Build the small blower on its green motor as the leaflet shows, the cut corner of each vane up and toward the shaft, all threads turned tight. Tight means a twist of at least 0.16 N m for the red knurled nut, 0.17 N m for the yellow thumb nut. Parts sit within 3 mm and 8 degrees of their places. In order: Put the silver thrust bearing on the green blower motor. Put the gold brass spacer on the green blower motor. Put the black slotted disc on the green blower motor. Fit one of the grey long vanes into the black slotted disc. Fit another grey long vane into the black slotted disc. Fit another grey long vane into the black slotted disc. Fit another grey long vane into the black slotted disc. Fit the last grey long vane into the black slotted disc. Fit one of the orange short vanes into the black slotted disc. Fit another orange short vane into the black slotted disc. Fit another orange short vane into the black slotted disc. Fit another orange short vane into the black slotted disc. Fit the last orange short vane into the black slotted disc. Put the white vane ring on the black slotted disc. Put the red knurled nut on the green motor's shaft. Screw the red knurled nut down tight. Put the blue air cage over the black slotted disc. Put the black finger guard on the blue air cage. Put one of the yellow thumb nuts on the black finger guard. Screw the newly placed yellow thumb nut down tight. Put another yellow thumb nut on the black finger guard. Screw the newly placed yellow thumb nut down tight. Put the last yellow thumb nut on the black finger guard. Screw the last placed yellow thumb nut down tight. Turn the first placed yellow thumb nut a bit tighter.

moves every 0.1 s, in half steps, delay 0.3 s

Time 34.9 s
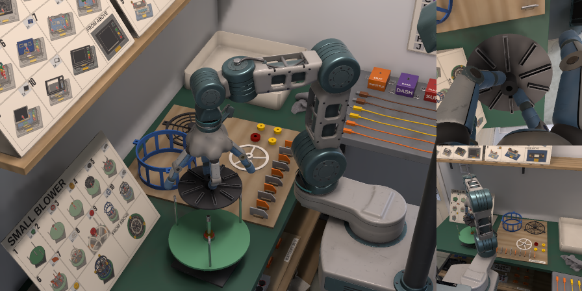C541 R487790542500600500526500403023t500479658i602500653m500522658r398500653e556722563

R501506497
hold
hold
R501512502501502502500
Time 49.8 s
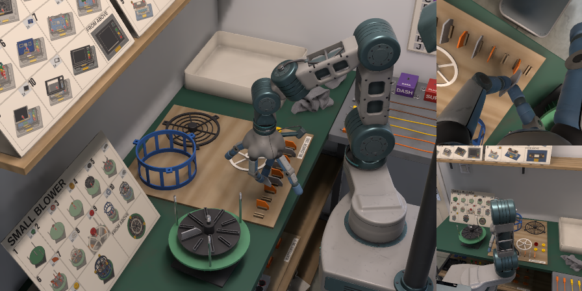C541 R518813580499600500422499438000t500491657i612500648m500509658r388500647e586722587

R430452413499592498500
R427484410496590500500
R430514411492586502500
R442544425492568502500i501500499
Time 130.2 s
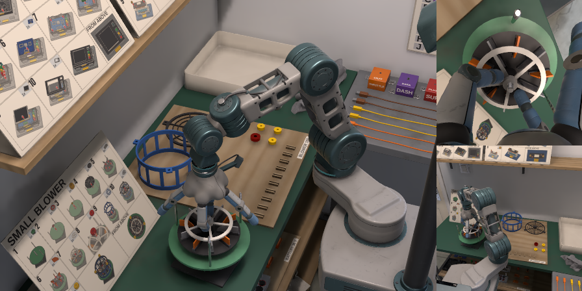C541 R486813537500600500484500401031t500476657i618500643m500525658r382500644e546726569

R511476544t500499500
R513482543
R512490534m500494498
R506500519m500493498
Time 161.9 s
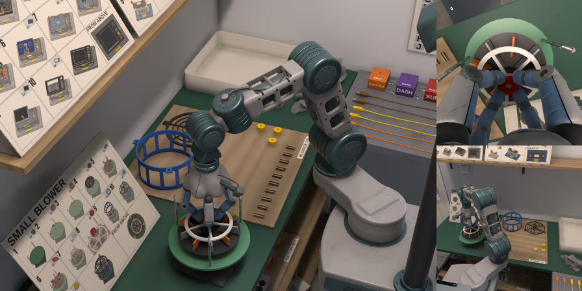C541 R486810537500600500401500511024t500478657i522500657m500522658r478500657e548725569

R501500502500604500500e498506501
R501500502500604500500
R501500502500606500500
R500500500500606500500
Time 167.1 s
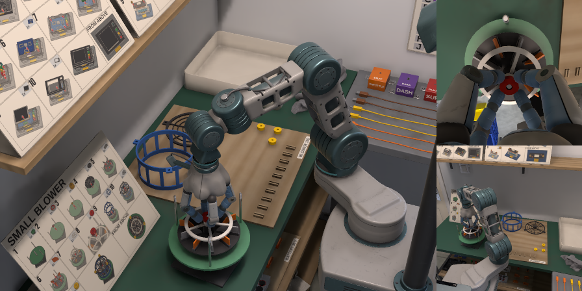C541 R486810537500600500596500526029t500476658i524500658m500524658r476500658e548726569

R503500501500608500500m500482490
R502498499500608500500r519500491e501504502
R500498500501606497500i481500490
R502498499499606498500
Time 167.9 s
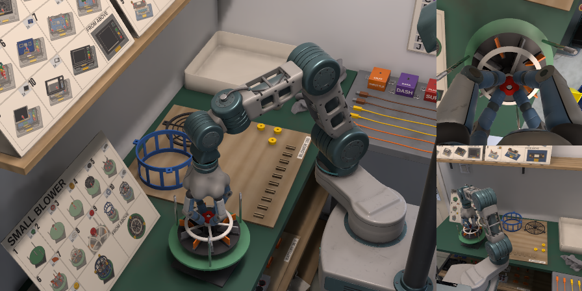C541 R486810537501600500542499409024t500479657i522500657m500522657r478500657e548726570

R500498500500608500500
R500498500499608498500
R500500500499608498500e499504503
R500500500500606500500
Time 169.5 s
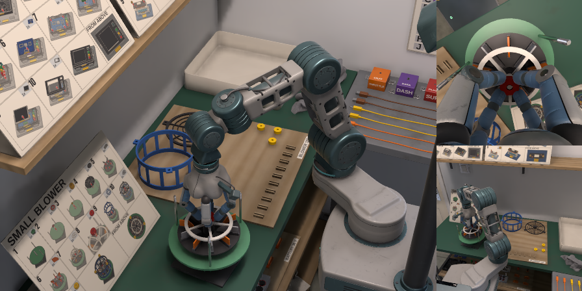C541 R486810537500600500400500505024t500479657i522500657m500522656r478500657e548726569

Rt500499500i501500500m500501500r499500500
Rt500497500i503500500m500503500r497500500
Rt500496500i504500500m500504500r496500500
Rt500491500i508500500m500509500r492500500
Rt500493500m500506501
Ri504500500m500503501r496500500
R500498500
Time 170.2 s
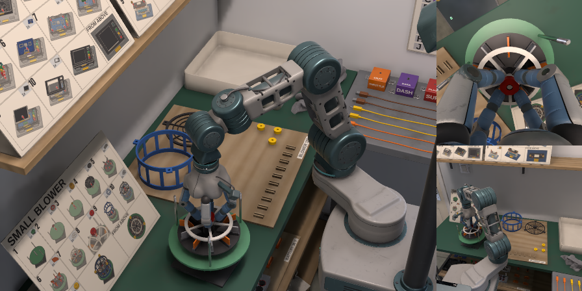C541 R486810537500600500400500505036t500473657i527500657m500528657r473500658e548726569

R500486500
R499468503t500496500i504500500m500504500r496500500
R492450518t500484500i516500500m500516500r484500500
R483440539t500474500i527500500m500527500r473500500
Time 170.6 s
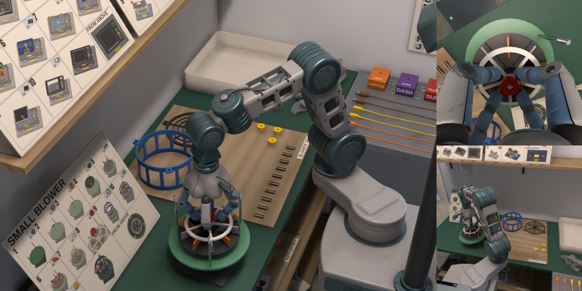C541 R487810537500600500400500505043t500469657i531500657m500531658r469500658e548726569

R472446568t500470500i531500500m500531500r469500500
R462460595500502500500t500480500
R454478611
R453490613
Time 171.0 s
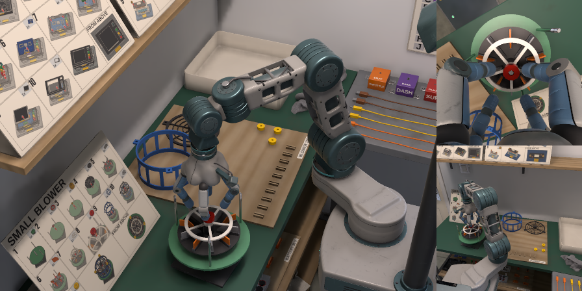C541 R484799543500600500400500505083t500448658i550500658m500550658r450500658e549725572

R453502613503504501500
R453512613
R453524613
R454534611500502500500
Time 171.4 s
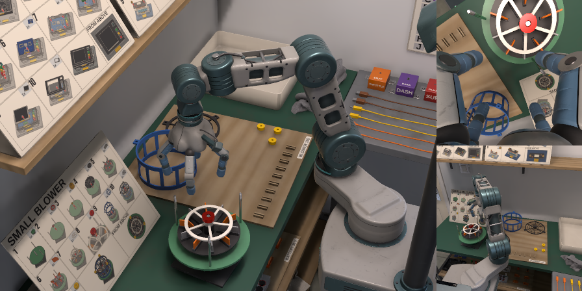C541 R473795569500600500400500507114t500434658i566500658m500566658r434500658e545727578

R453538609e452536541
R453540609501504502500
R456542610
R455548603
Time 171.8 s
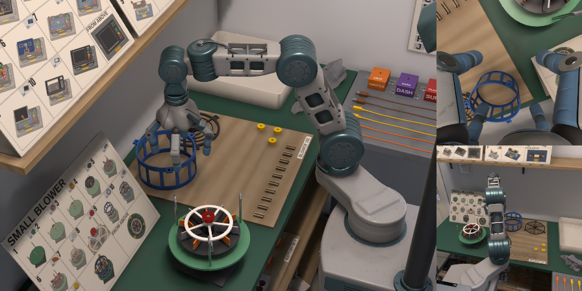C541 R465800590501600499400501508114t500434658i566500658m500566658r434500658e535732586

R463558585
R472566564
R484560537
R491548512
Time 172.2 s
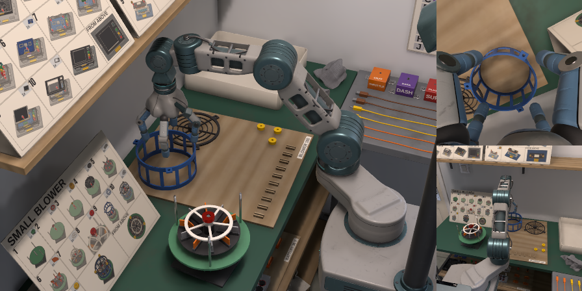C541 R456809613501600499400501510114t500434658i566500658m500566658r434500658e524742595

R498528501
hold
hold
hold
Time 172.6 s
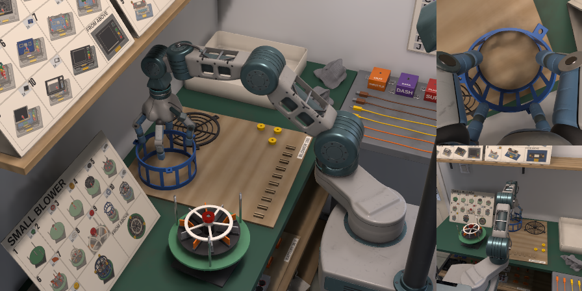C541 R453821620500600499400501510114t500434658i566500658m500566658r434500658e521746598

hold
R499512498
R499524498
R499530498
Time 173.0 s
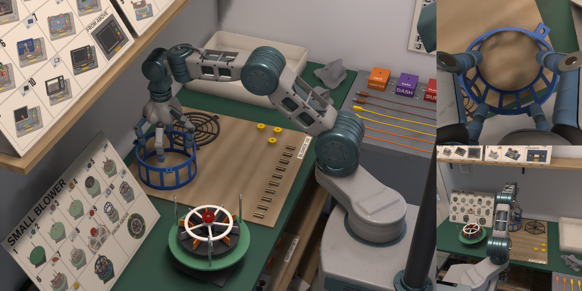C541 R453821620500600500400500510114t500434658i566500658m500566658r434500658e521746597

R500528500
R500518500
Rt500494500i506500500m500506500r494500500
Rt500486500i514500500m500514500r486500500
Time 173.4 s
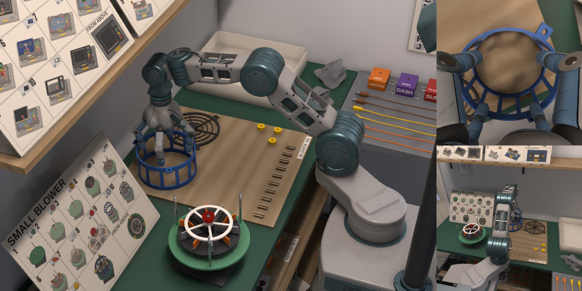C541 R453826620500600500400500510114t500434658i566500658m500566658r434500658e520748598

hold
hold
Rt500493499i509500499m500509499r493500499
Rt500492498i510500498m500510498r492500498
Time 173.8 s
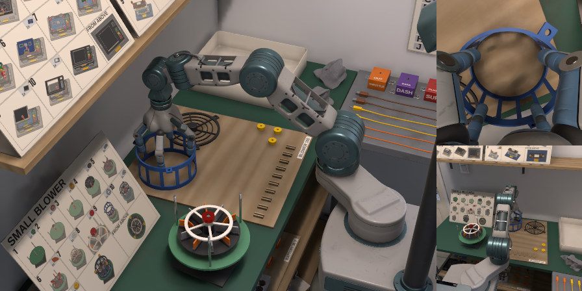C541 R453827620500600500400500510128t500426659i573500659m500573659r426500659e520748598

Rt500490498i511500498m500512497r490500498
Rt500489498i513500498m500513497r489500498
Rt500488497i514500497m500514496r488500497
Rt500487497i515500496m500516496r487500497
R500498500t500486497i517500496m500517496r486500497
R500482500t500485496i518500495m500519495r484500496
R503460498t500484496i519500495m500520495r483500496
R516430484t500483495i521500494m500521494r482500495e526474490
R534412467t500482495i522500494m500523494r481500495e545456482
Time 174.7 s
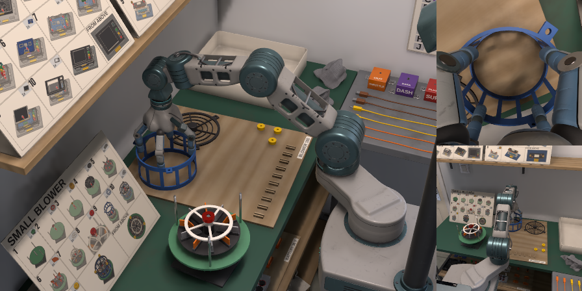C541 R453827620500600500400500510128t500426659i573500659m500573659r426500659e520747598

R554412445500502500500t500480494i523500493m500524493r480500494e563444474
R567422428500504500500t500479494i525500492m500525492r479500493e577442470
R569434415499504498500t500478494i526500492m500527492r478500493
R568438409499504498500t500477493i527500491m500528491r476500493
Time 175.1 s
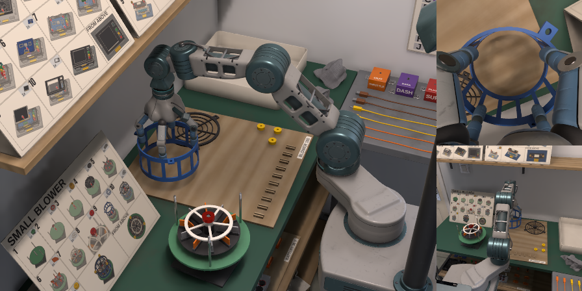C541 R459810613499600500401499510128t500426659i573500659m500573659r426500659e529739594

R559440400499506498500t500476493i529500491m500530491r475500493
R550438396499506498500t500475492i530500490m500531490r474500492
R541436392499504498500t500474492i531500490m500532490r473500492
R532438390499504498500t500473491i532500489m500534488r472500491
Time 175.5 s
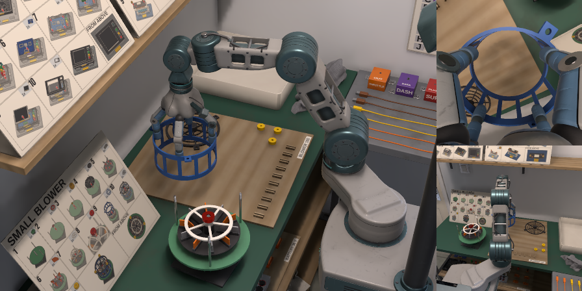C541 R472798597499600500401499513128t500426659i573500659m500573659r426500658e546728586

R528442386499506498500t500472491i534500489m500535488r471500491
R523450386499506498500t500471490i535500488m500536487r470500490
R517464399499504498500t500470490i536500487m500537487r469500490e500488452
R513474413t500469489i537500486m500539485r468500489e500488447
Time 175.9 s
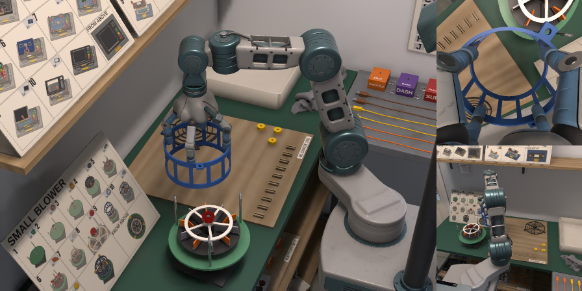C541 R481783571499600500402499518128t500425658i573500659m500573659r426500658e553724579

R512480415501502497500t500468489i539500486m500540485r466500489e499494457
R515494416t500467488i540500485m500541484r465500488
R514506414500502500500t500466488i541500484m500543483r464500487
R508520433t500465487i542500483m500544482r463500486
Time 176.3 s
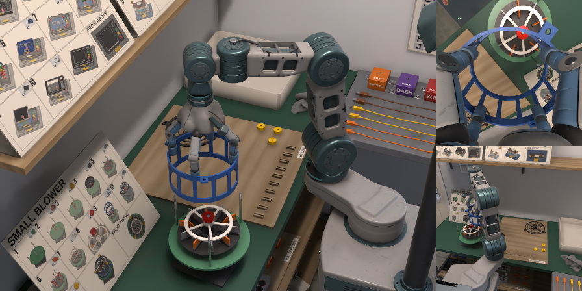C541 R484777553500600500402500520128t500425658i573500659m500573659r426500658e553722570

R505528465t500464487i543500483m500545482r462500486
R502520492t500463486i545500482m500546481r461500485
Ri546500481m500547480
Ri547500480m500548479r459500484
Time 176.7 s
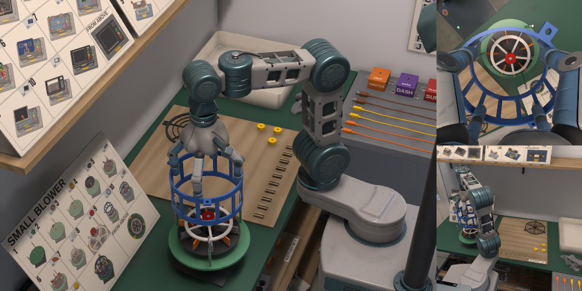C541 R486780537500600500402500522129t500425659i573500659m500573659r426500659e552722566

Rt500462485i548500479m500549478r458500483
Ri548500478r457500482
Ri549500477m500550477
Rt500461485i550500477r456500481
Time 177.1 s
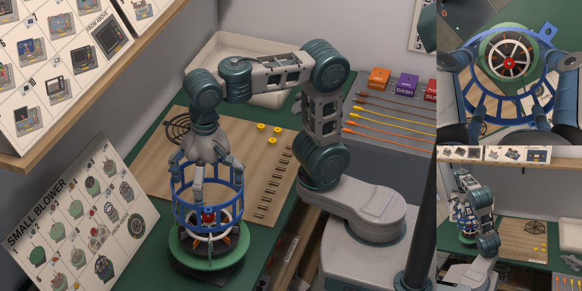C541 R486782537500600500402500521129t500425659i573500659m500573659r426500659e552722566

R500504500i550500476m500550476r455500480
R500516500r454500480
R500530500r453500479
R500546500
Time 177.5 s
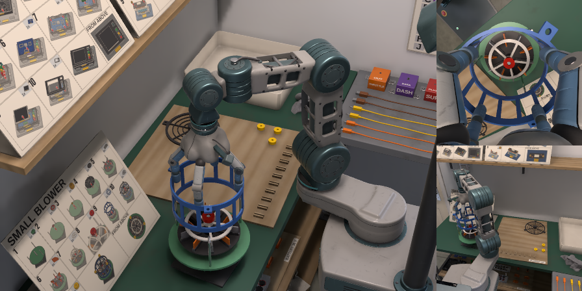C541 R486782537500600500402500521129t500425659i573500659m500573659r426500659e552722566

R500558500r452500478
R500562500i550500477r451500477
R500556500
R501546502
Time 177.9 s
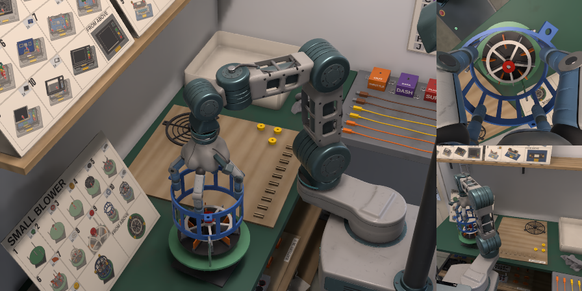C541 R486793537500600500402500521129t500425659i573500658m500573658r426500659e552722566

R501532502
R500518500
R500510500
R500508500
